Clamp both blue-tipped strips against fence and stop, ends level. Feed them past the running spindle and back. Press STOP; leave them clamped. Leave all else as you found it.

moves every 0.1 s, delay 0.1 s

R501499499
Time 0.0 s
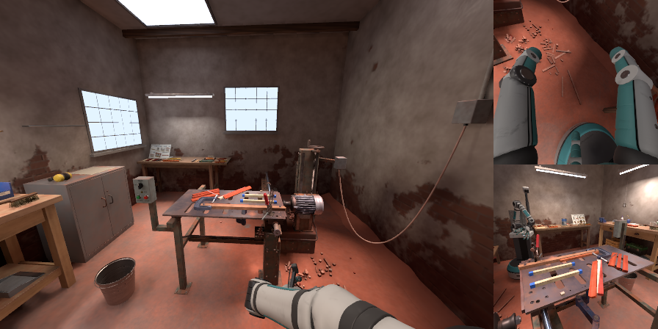C514 R553652360569564534512537408158t500410647i585472647m553573647r447573647l415472647e544550264 E522513

R502499499502502501500
R504498499505505503500
R507497499508509506500
R511496499511514508500
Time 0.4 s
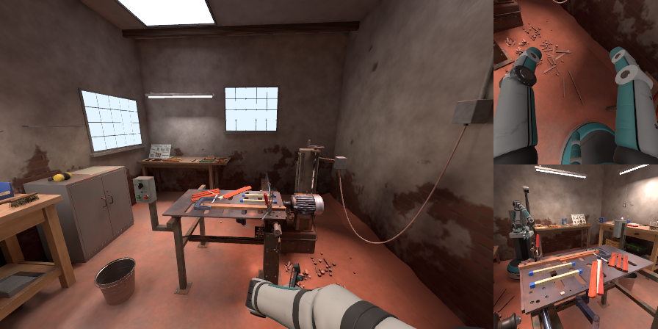C514 R554651360569564534506542409158t500410647i585472647m553573647r447573647l415472647e544550263 E522513

R513495499515518510500
R515494499518521512500
R516494499519523512500
R516494499519523512500
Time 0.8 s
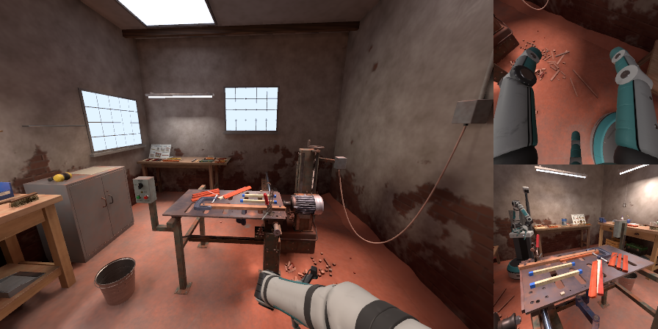C514 R561649360567568529469562428158t500410647i585472647m553573647r447573647l415472647e547549262 E522513

R516494499519523512500
R516493498520524512500
R516493499519524511500
R516493499519524511500
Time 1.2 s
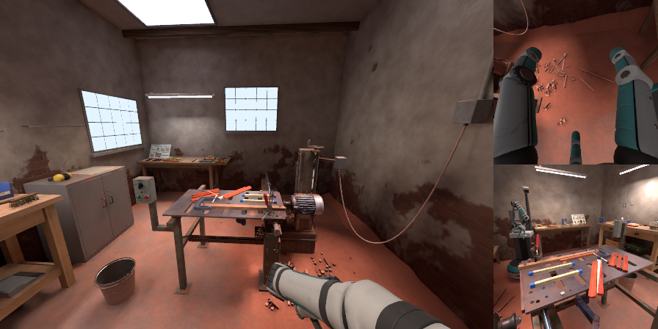C514 R567647359565571527441569459158t500410647i585472647m553573647r447573647l415472647e549549260 E522513

R515493498519524511500
R515493497519525511500
R516493498519525510500
R516493498519525510500
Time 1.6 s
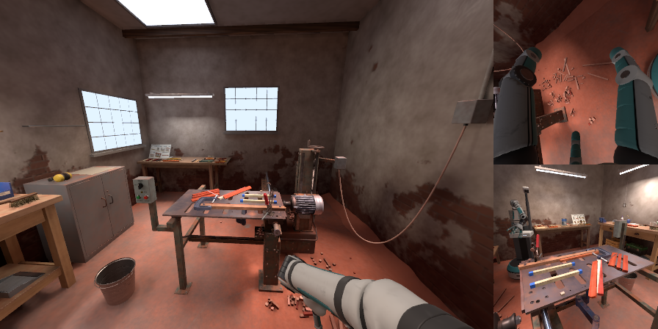C514 R574645359562575524422562510158t500410647i585472647m553573647r447573647l415472647e552548257 E522513

R515493497519525510500
R515492497518525510500
R515492497518525510500
R516492497518525509500
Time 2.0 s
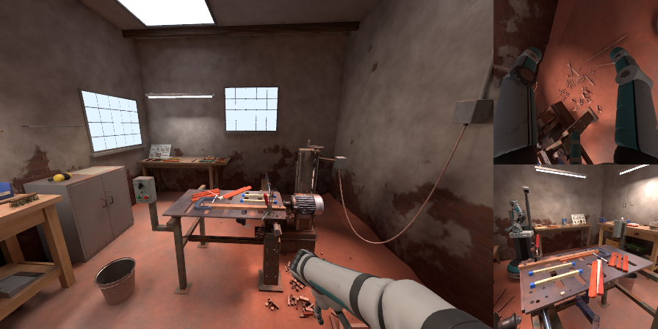C514 R579642358559577522425544549158t500410647i585472647m553573647r447573647l415472647e553547255 E522513

R515493497518525509500
R515493497518525509500
R515492497518526509500
R515491496518526509500
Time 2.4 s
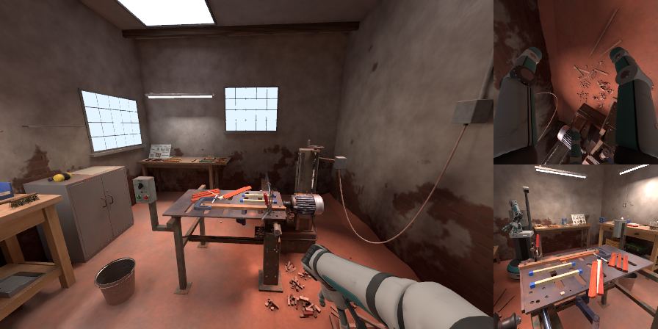C514 R586639357557579521446517583158t500410647i585472647m553573647r447573647l415472647e555547252 E522513

R515491496518526509500
R515492496518526509500
R516491496518526509500
R515491496518525509500
